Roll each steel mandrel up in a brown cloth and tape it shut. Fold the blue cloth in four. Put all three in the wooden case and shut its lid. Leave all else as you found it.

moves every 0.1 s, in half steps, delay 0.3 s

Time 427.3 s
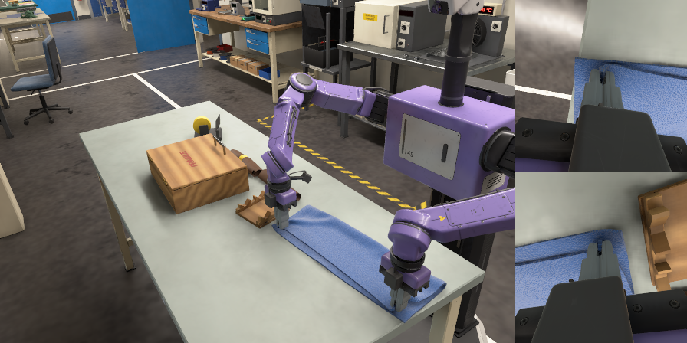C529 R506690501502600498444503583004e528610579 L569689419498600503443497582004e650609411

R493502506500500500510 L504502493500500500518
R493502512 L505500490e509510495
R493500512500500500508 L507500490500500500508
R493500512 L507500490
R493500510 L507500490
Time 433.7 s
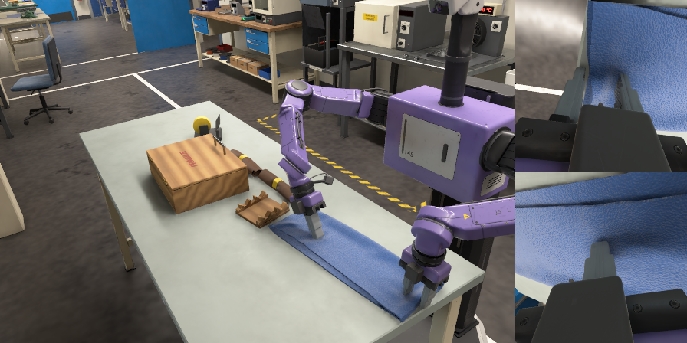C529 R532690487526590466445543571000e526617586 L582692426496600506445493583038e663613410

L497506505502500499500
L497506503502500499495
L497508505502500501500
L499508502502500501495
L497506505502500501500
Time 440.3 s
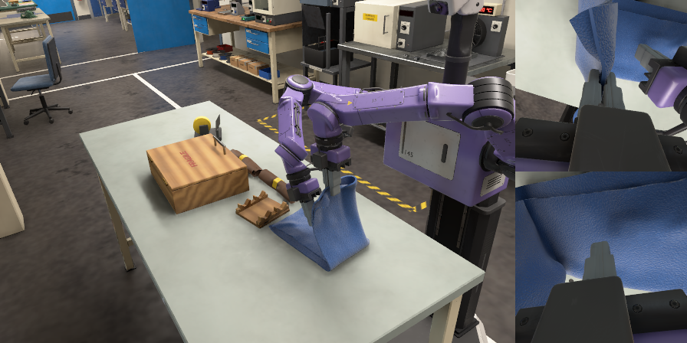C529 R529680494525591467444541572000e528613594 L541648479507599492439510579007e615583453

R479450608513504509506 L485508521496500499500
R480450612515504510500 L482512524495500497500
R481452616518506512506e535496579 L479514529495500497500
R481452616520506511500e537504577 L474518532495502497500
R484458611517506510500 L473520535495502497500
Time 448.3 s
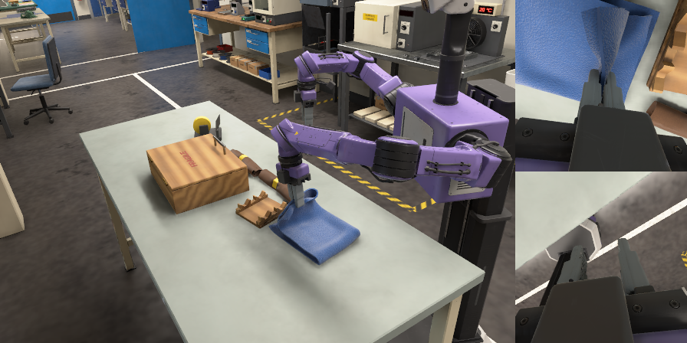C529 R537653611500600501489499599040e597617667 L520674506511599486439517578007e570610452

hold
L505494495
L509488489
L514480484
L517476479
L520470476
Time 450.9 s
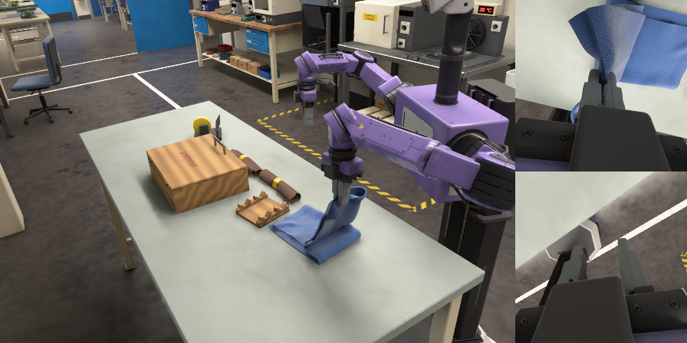C529 R537653611500600500488499599040e597617667 L545652473500600499438501578007e605607416

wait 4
L503490497502498501500
L505482495503498503500
L506474492503500503500
L508472491503500503500e512506492
L507472490505500503500e514506492
L509474489
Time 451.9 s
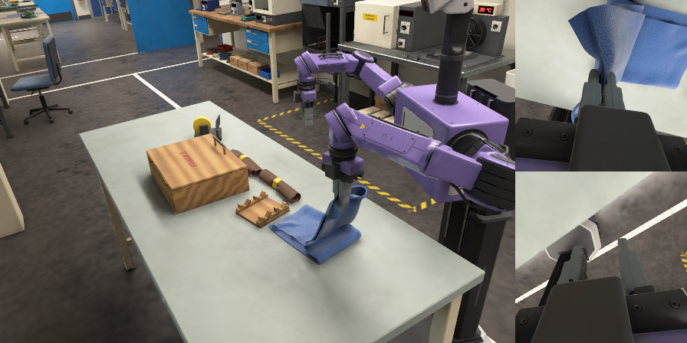C529 R537653611500600500488499599040e597617667 L546650473500600500437499578007e607607416

L511474487503500503500
L513476486503500503500
L513478482505500503500
L517480479507500504500
L520482474508500506500
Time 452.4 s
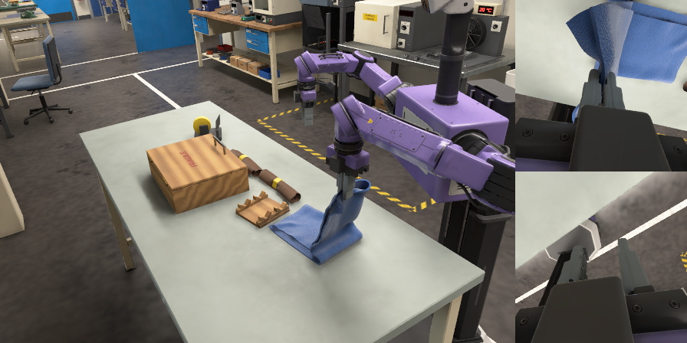C529 R537653611500600500488499599040e597617667 L548645470497600503438496578007e611608414

L524482468510500507500
L527484465511500509500
L531488462513500509500
L532496460513500509500
L534504457513500509500
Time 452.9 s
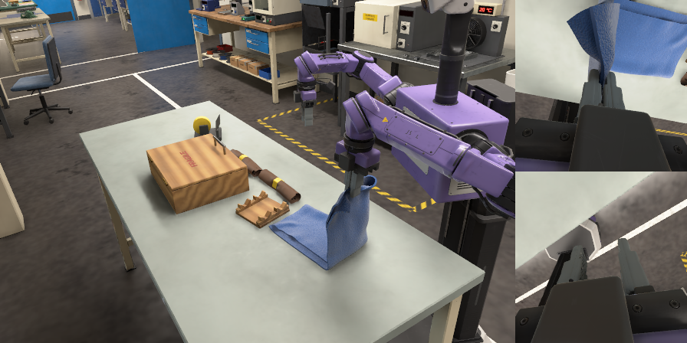C529 R537653611500600500488500599040e597617667 L552640465493599508438489578007e619612410

L533518455512500511500
L534532457512500511500
L529544465511500509500
L523554473510500505500
L515562481
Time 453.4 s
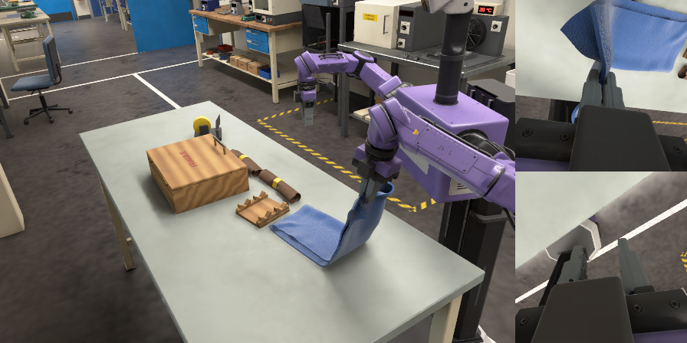C529 R537653611500600500488500599040e597617667 L558641456486597518439477576007e633625406

L509568487502500501500
L498562501497500497500
L490554515490500493500
L474544534484500488500
L462534550479500485500
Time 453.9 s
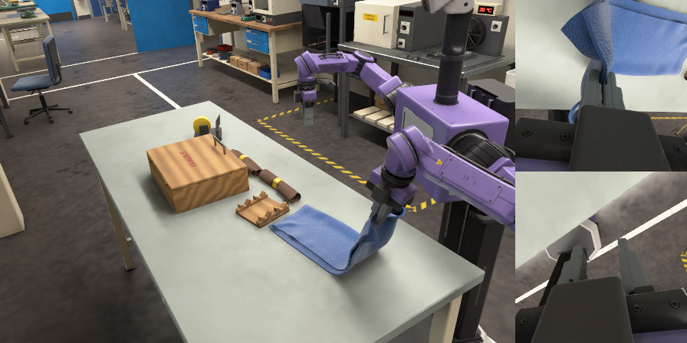C529 R537653611500600500488500599040e597617667 L562654451482596523440471575007e642635406

L456524556479500483500
L456516556479500483500
L458510556479498485500e394428528
L458506556481498485500e393434539
L460504555482500487500e395440549
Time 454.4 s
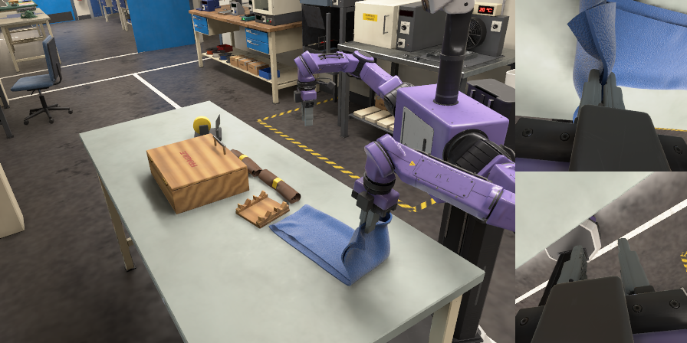C529 R537653611500600501488499599040e596616667 L556662459493599510438488578007e625622407

L459504553482500487500e405444552
L460506551482500487500e410452557
L464506550484500488500
L465506545484500488500
L468504542485500490500
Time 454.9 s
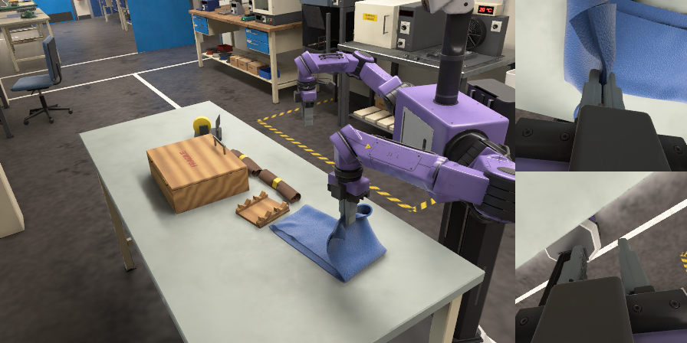C529 R537653611500600501488499599040e596617667 L547664470504600495437506578006e604609416

L470504540487500489500
L471506537487500489500
L474506534487500491500
L476508532487500491500e453492555
L479508529490500493500
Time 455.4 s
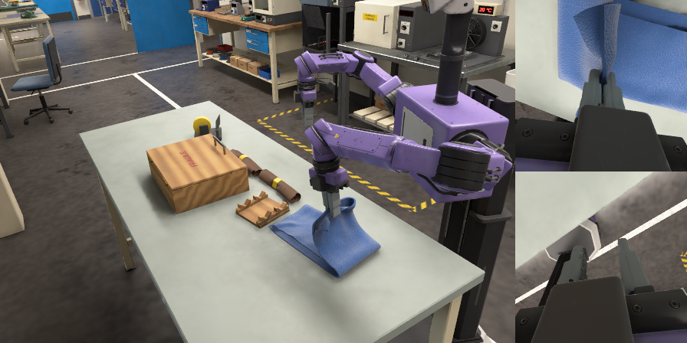C529 R537653611499600501488499599040e596617667 L540665480513598484438521576006e589602430

L479508527491500492500
L480508524491500492500
L484510523491502492500
L485510521492500494500
L485510521492500494500
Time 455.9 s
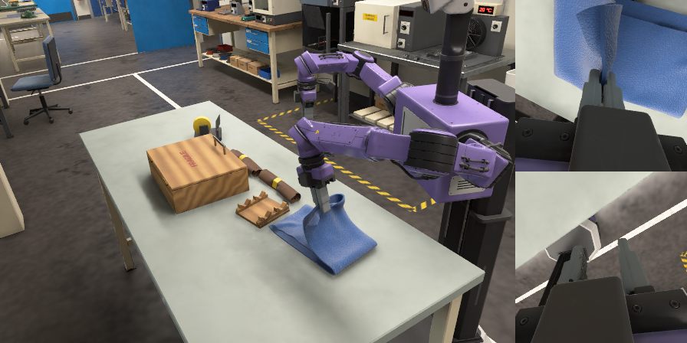C529 R537653611500600501488499599040e596617667 L535667486520595476440531574006e581601441

L487510518493500496500
L486510516493500496500
L491508511
hold
L501502502498502499500
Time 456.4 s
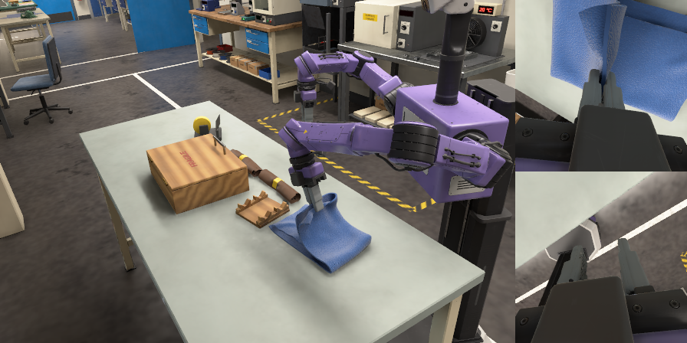C529 R537653611500600501488499599040e596617667 L531669491524593471442538572006e576601449

hold
hold
L500498500
L498498501
L495496504
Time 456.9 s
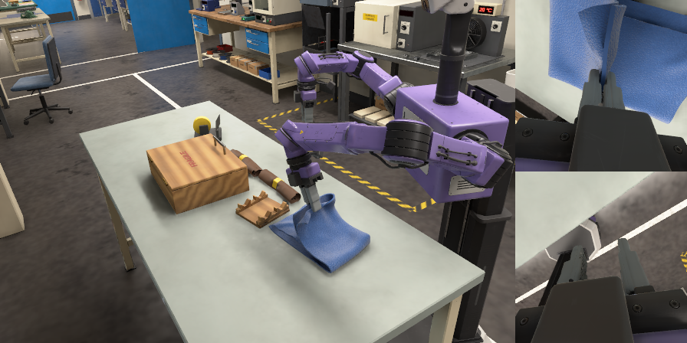C529 R537653611500600500488499599040e597617667 L531670492525592468443540572006e575601451

L492494509497500497500
L489492513e487502527
L485492519495500495500e485504534
L481496522492500494500
L480502524492500494500
L482506524492500494500
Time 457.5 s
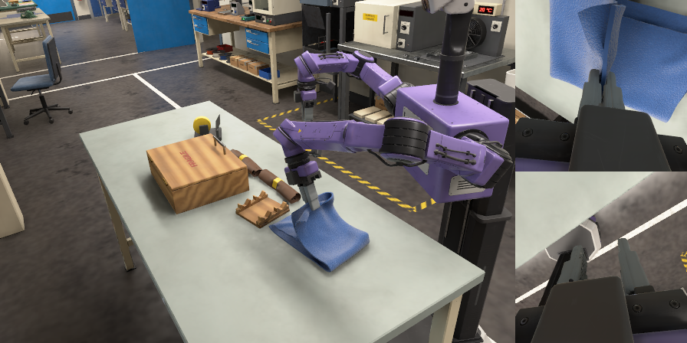C529 R537653611500600501488499599040e597617667 L529669494526591467443542571006e573601455

L487508520495500495500
L490508515495500497500
L492506509
hold
hold
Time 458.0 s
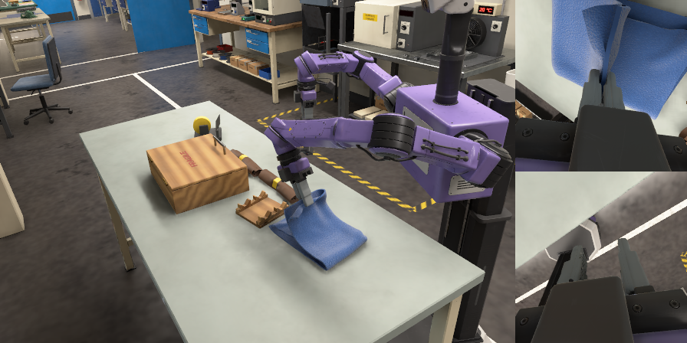C529 R537653611500600500488499599040e597616667 L525669499530588463445548569006e569602464

hold
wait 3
L499500504
L496502507498500499500
L493504512497500497500
L490506515497500497500
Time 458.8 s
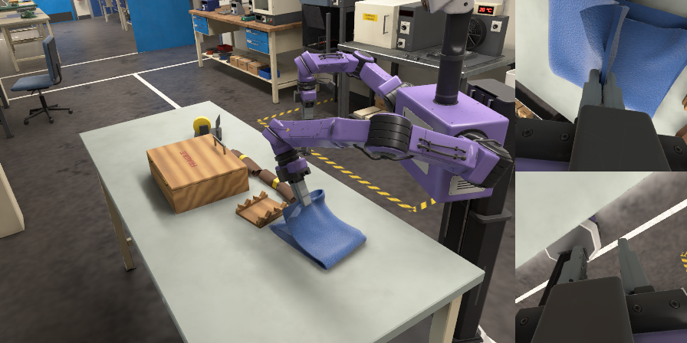C529 R537653611500600500488499599040e597616667 L525670499530588462445548568006e569603466

L485508521496500495500
L482510524495500495500
L480516526493500496500
L480520526493500496500e487536548
L484524523495500495500e487538543
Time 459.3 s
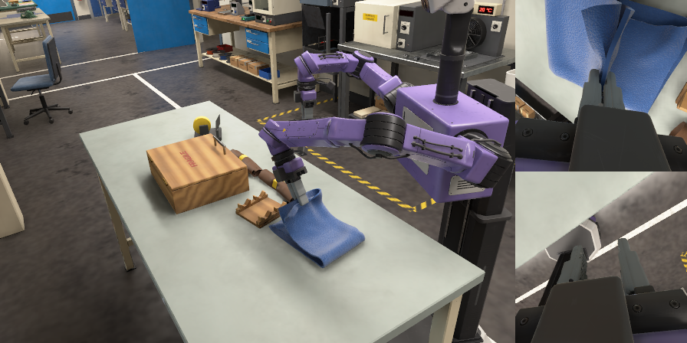C529 R537653611500600501488499599040e597616667 L522671503533586460447551567006e567605473

L487526518495500495500
L491526513
L493524510495500497500
L495520505
L497516505
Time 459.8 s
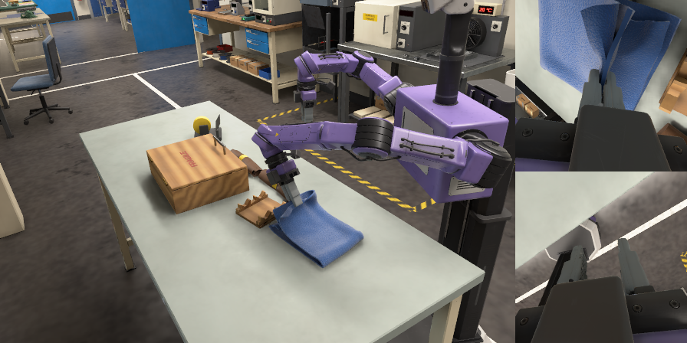C529 R537653611500600501488499599040e596617667 L519676508536583457448556565006e564612482

hold
hold
hold
hold
L498504501
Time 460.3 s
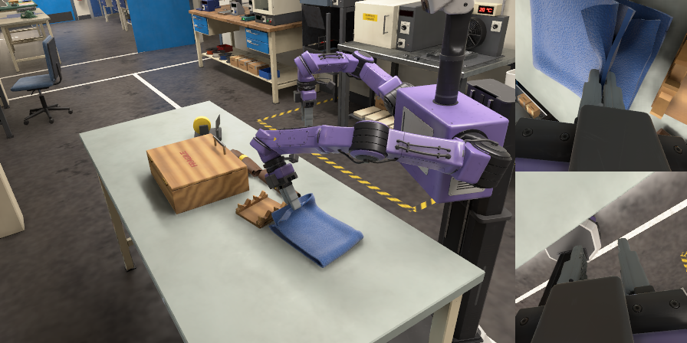C529 R537653611500600500488499599040e596617667 L518679509536582456449557564006e564615485

L497510503
L493516506
L492522509498502501500
L493524510
L493526510501502502500
L493522510
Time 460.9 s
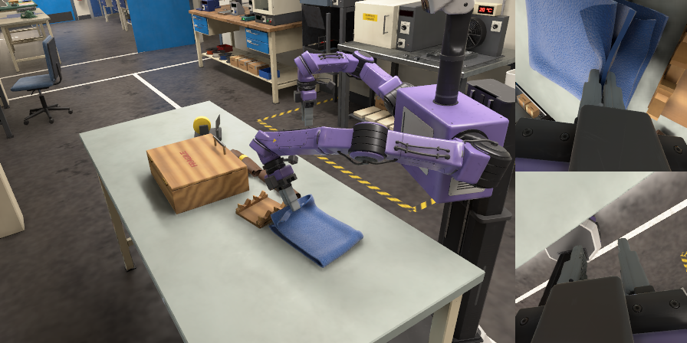C529 R537653611500600500488499599040e596617667 L517682510536582455449557564006e564617487

L493516506502500501509
L497510505
L497502503502500501514
hold
L497496503503500503504
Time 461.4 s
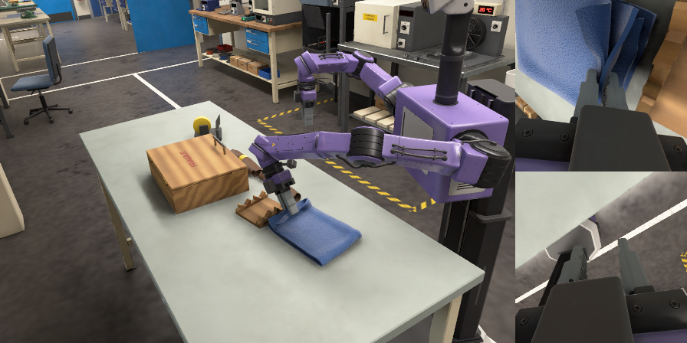C529 R537653611500600500488499599040e596617667 L515686511535583456449557565015e563621489

L496496507505500505500
L493494510508500506500
L489490513511500509500
L486486516513500511506e499490482
L485480519516500514500e499486473
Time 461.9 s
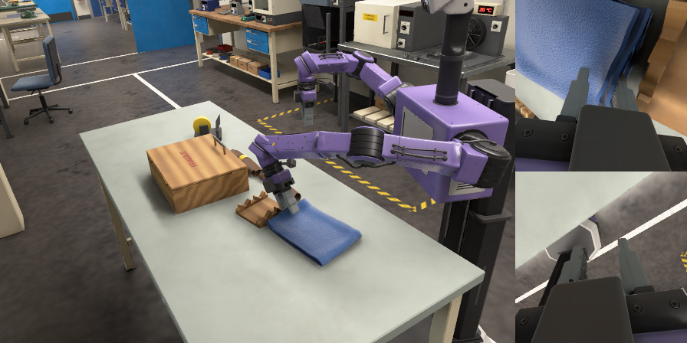C529 R537653611500600500488499599040e596617667 L515686513533585458448553566030e563620488

L485474519519500515508
L488466516524500518500
L493458510526500520510
L498454501527500521500
L506454492527500521506
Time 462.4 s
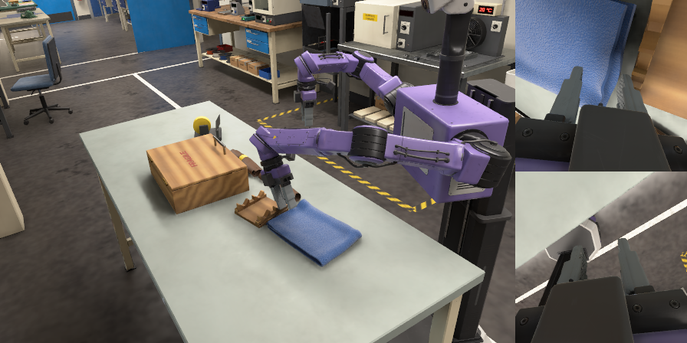C529 R537653611500600500488500599040e597617667 L512681517524592469443539572044e563616482

L511458487527500521500
L512466484524500518500
L509478489516500512500
hold
L502496499
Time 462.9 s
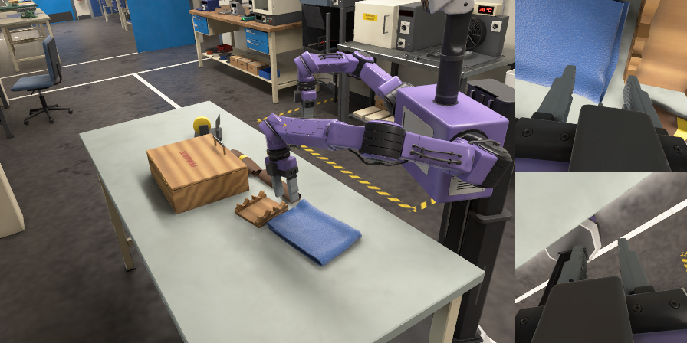C529 R537653611500600500488500599040e597617667 L512672515509599488439515577060e568606464

hold
hold
hold
hold
L506498492502500499503e502504485
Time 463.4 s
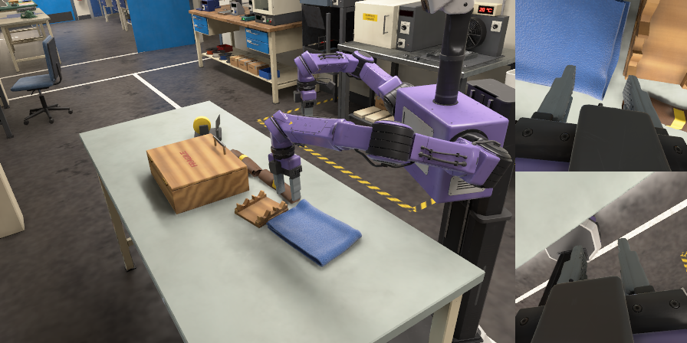C529 R537653611500600500488500599040e597617667 L513671515506599491438511578060e569605461

L511496487502500501500
L517494479503500503500
L520494474505500503500
L522494469505500503500
L527494465505502503500
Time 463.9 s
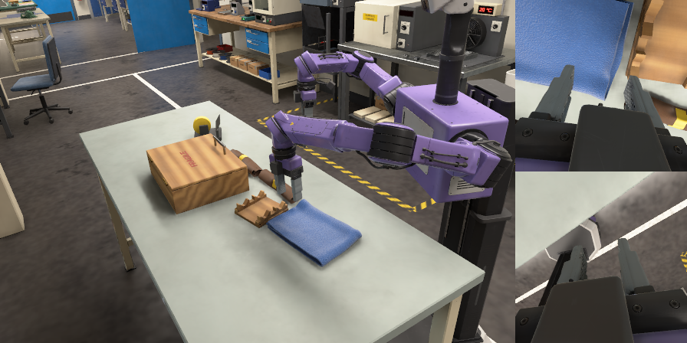C529 R537653611500600500488500599040e597617667 L514670513506600492438510578063e570605458

L532494460505502503500e531498439
L536496452507502504500e536502429
L540498443507500504500e543506423
L545498437508500506500e552506419
L549502432508502506500e561512414
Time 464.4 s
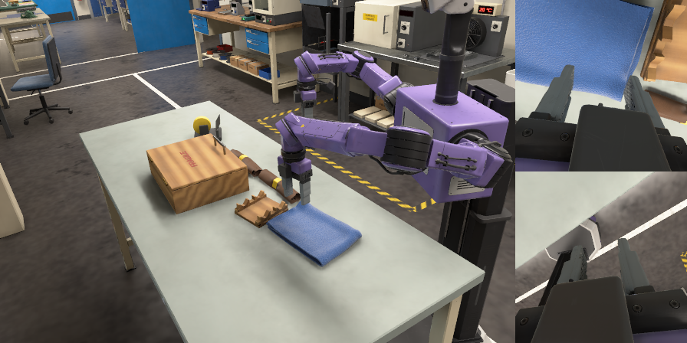C529 R537653611500600500488500599040e597617667 L520669505503600496439505579063e576604446

L552504427510504505500e570518411
L555512424510504505500e577528412
L553518424510504505500e580536417
L549524430508504506500
L543528438508504506500
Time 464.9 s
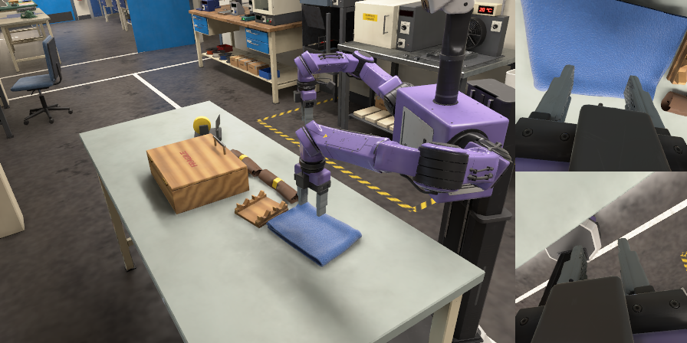C529 R537653611500600500488500599040e597617667 L531670490497600503440496580063e589607427

L536536450
L530544460
L521548471
L513548482
L507544490
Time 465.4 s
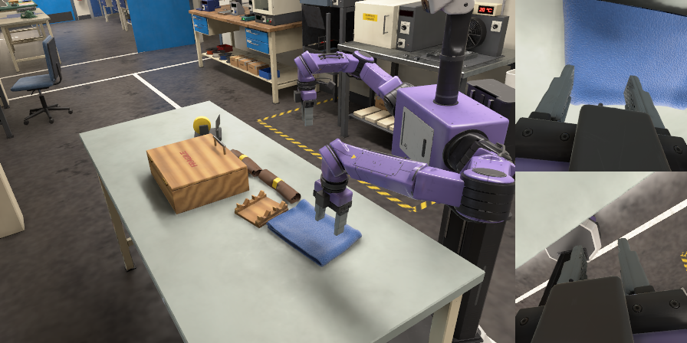C529 R537653611500600500488500599040e597617667 L540676478493599509442489581063e603615415

L503538497
L501532498
L502526499
L502516499
L500508500
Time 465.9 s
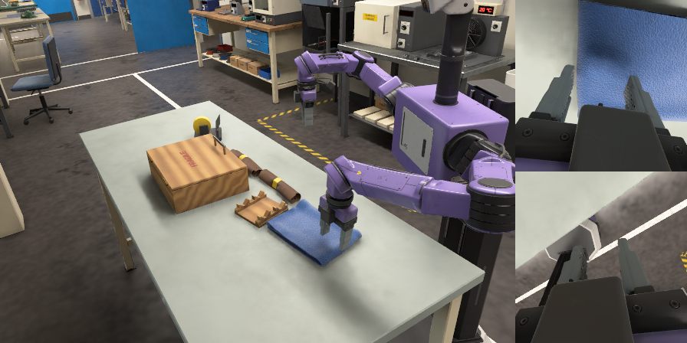C529 R537653611500600500488499599040e596617667 L541685475494599509442489581063e605618413

hold
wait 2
L501502502
L502508506
L503514510
L503518510
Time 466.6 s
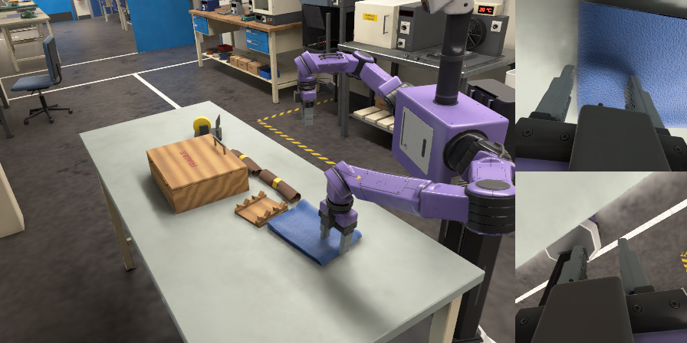C529 R537653611500600500488499599040e596617667 L541688475494599509442489581063e605619413

L504518507
L503516503500500500497
hold
L502506499
hold
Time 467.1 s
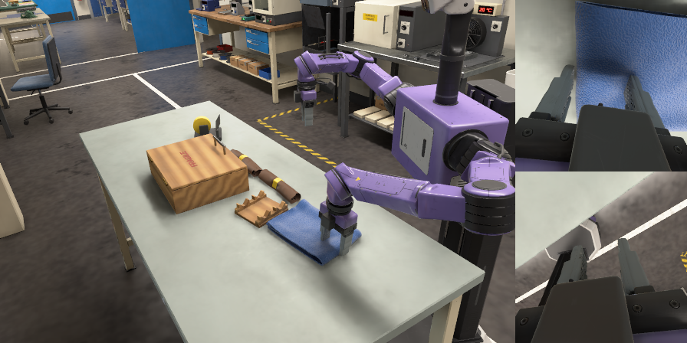C529 R537653611500600500488499599040e596617667 L542690477494599509442489581062e603619413

hold
hold
hold
L500506500499500498495
L499506502
L497506505499500498494
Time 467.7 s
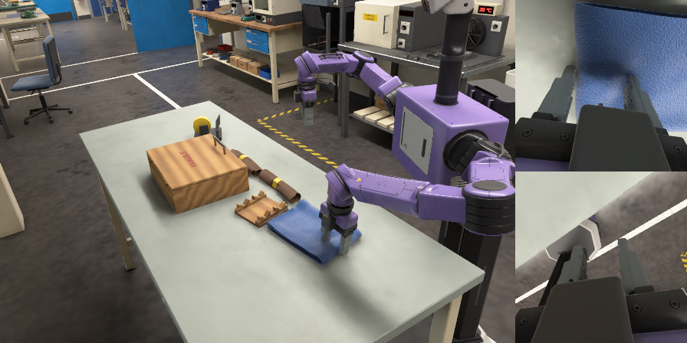C529 R537653611500600500488500599040e596617667 L542691477493599509442489581060e604620413

L497506505
L495506505499500498493
L495504505
L495506505498500499494
L495506505
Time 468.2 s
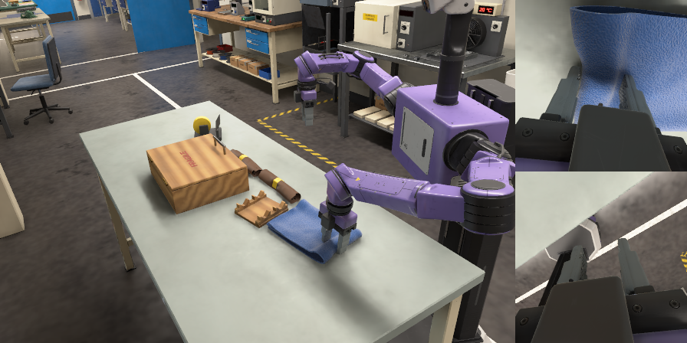C529 R537653611499600500488499599040e596617667 L541690478493599510442488581043e603619414

L495506505499500498494
L494504508499500498500
L494506508499500498494
L494506508
L495506505499500498492
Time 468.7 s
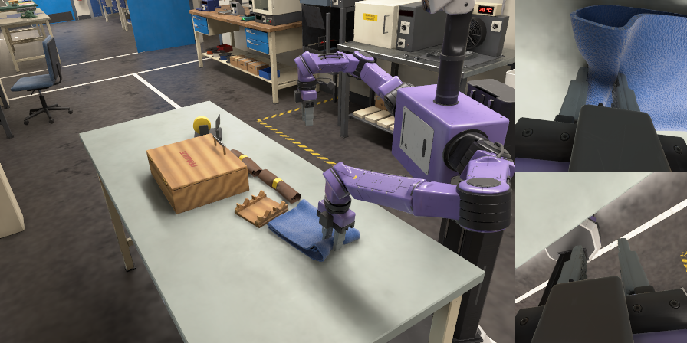C529 R537653611499600500488499599040e596617667 L540690479493599509442489581032e601619415

L495504505
L495506505500500500490
L494506508500500500490
L493506506500500500492
L495504505499500498492
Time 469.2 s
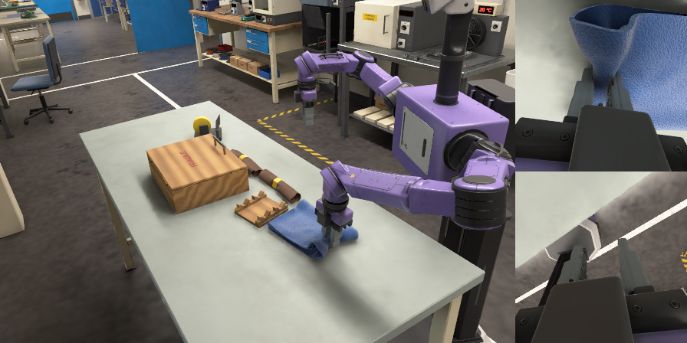C529 R537653611499600500488499599040e596617667 L539690481494599509442489581017e599618416

L497504503499500498492
L498506501500500500492
L500506500500500500493
hold
hold
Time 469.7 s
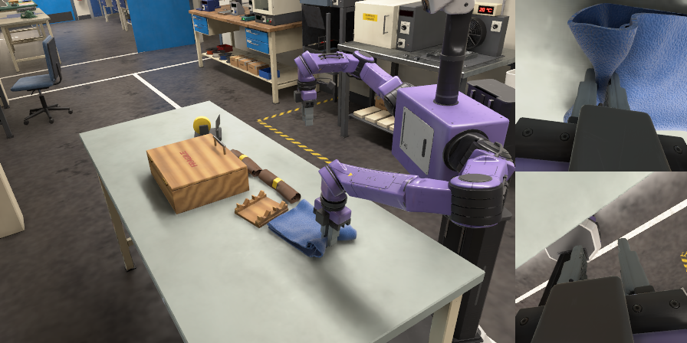C529 R537653611499600500488499599040e596617667 L539690481494599509442489581015e598617417

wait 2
L498496501
L499486502502502499500
L497476505502502501500
L498472507503502503500
L498466507505500503500
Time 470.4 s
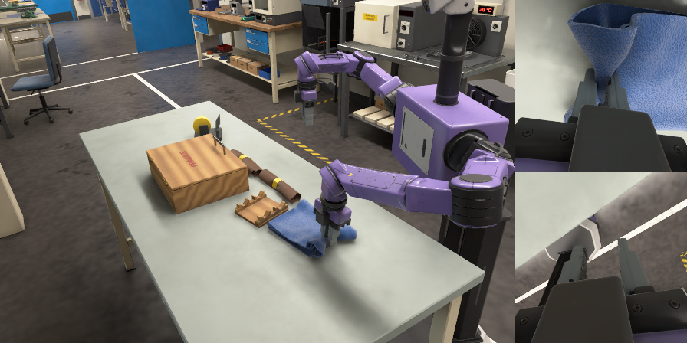C529 R537653611499600500488499599040e596617667 L539689481494599509442489581015e598617417

L498460507505500503500
L497450505505502503500
L499444504
L499436504502504501500e508484500
L499430504e507482502
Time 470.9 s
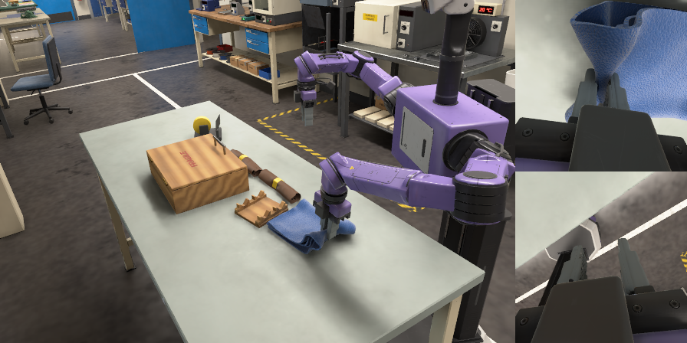C529 R537653611500600500488499599040e596617667 L538683483492599512443486581014e600615416

L499424504501504502500e507480502
L501418504501506502500
L504412501498510499500
L510408499495516495500
L515406496490518495500
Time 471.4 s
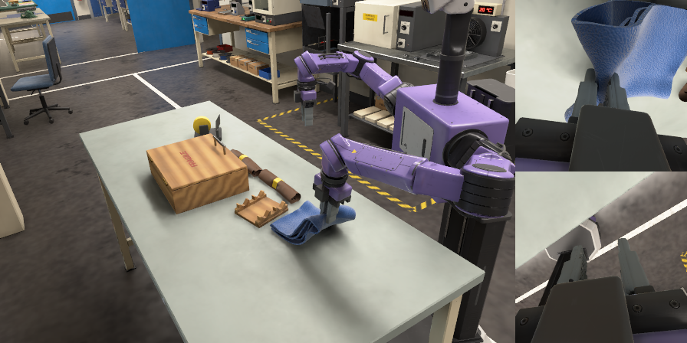C529 R537653611500600501488499599040e597616667 L538668484491599513445484582014e602610417

L521406494490520493500e505460517
L526414490488520493500e508466514
L530422489490522495500
L534432488491524496500
L538440487493526496500
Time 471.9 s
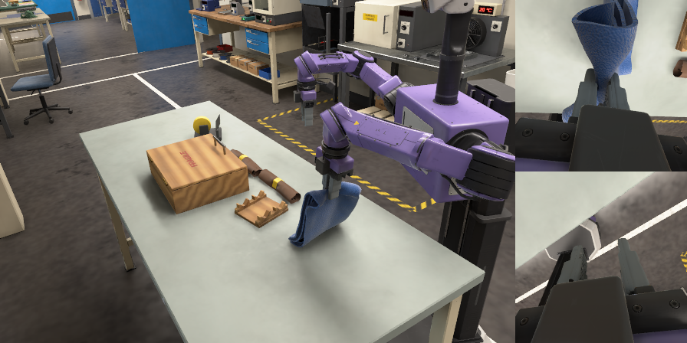C529 R537653611500600500488499599040e596617667 L541648483495599509454489588014e603602420

L542448486493524496500
L544456485493522496500
L542464486493520498500
L540470487495518497500
L536476488495516497500
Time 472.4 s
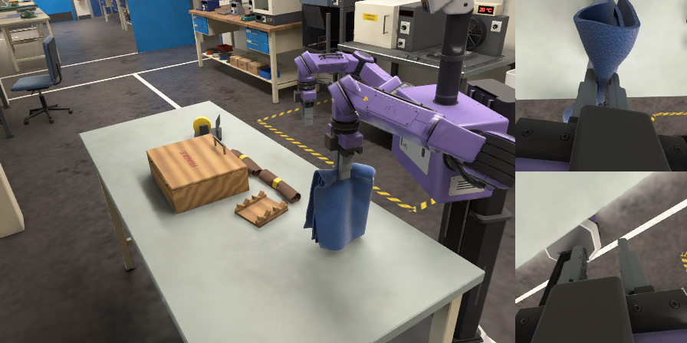C529 R537653611500600500488499599040e596617667 L548635480499600504469496595014e608597421

L533480491498514499500
L529484492498512499500
L525488493498510499500e510504493
L517492493
hold
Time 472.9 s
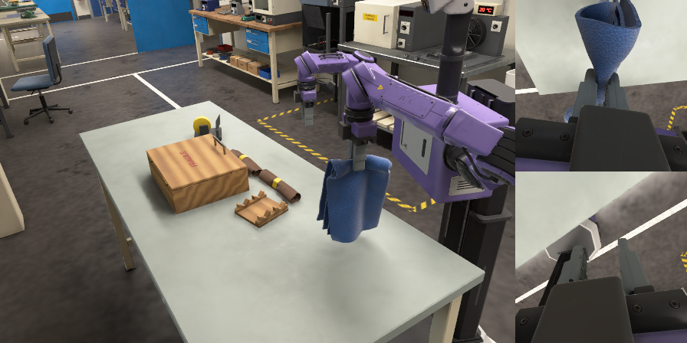C529 R537653611500600500488499599040e596617667 L556629478500600501480499598014e613596419

L502498499
hold
L501498502500502500500
hold
hold
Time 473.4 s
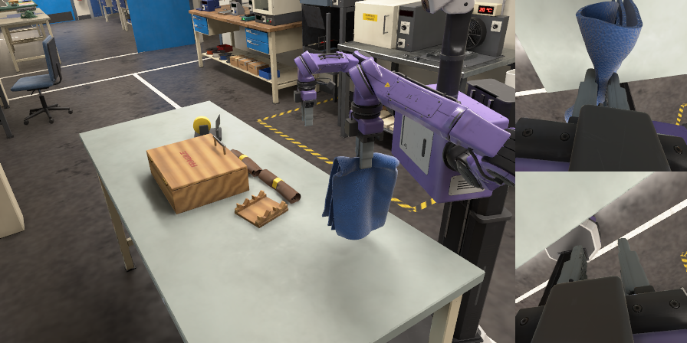C529 R537653611500600500488499599040e597617667 L559627477500600500483500599014e614596419

hold
hold
hold
hold
hold
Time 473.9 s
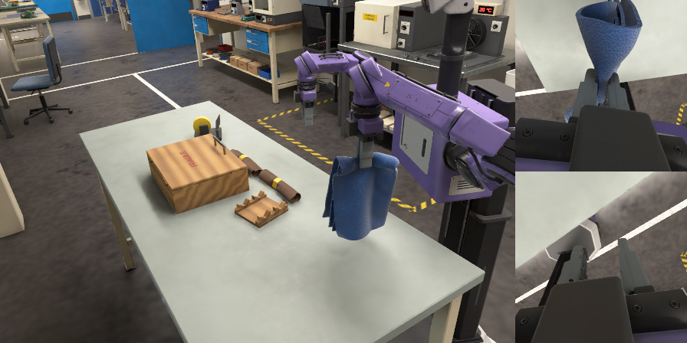C529 R537653611500600500488499599040e597617667 L559627477500600500483500599014e614596419

R500492500e500492500 L500492500e500492500
R500478500e500478500 L500478500e500478500
R500462500e500462500 L500462500e500462500
R502448499e500450500 L502448499e501450502
R502436499e499442498 L502434499e501442504
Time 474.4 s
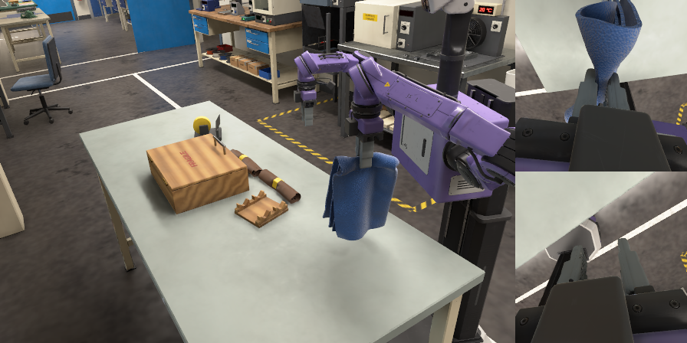C529 R537652611500600500488499599040e596615667 L559627477500600500483500599014e614595419

R500436500e499442498 L502436499e501442504
R500442500e499446498 L500442500e499444502
R500448500e500448500 L500450500e498448501
R500450500e500448500 L500450500e498448501
R500450500e500448500 L500450500e500448500
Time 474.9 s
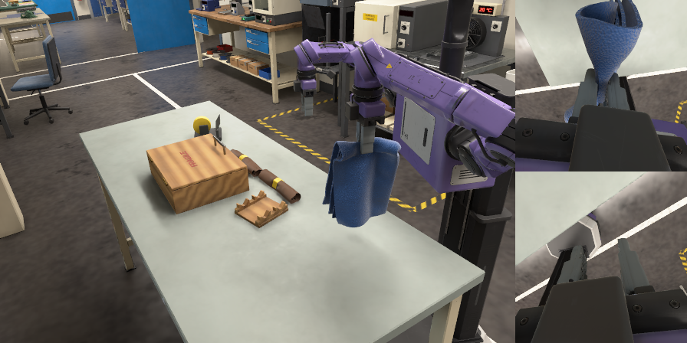C529 R537640611500600500488499599040e596604667 L559615477500600500483500599014e614583419

R500448500e500448500 L500448500e500448500
R500448500e500448500 L500446500e498448501
R500448500e500448500 L500446500e498448501
R500448500e500448500 L500448500e500448500
R500454500e501452502 L500454500e499450498
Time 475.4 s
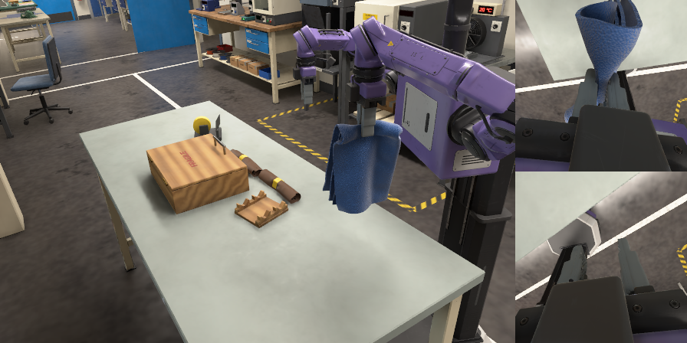C529 R537629611500600500488499599040e596593667 L559604477500600500483500599014e614572419

R500464500e501458502 L500464500e499458496
hold
hold
hold
R500498500
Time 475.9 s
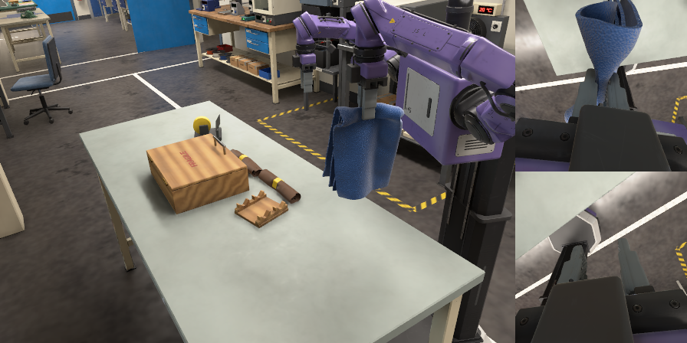C529 R537619611499600501488499599040e596583667 L559594477500600500483500599014e614563419

hold
L502498499
hold
hold
B500500496
B500500488
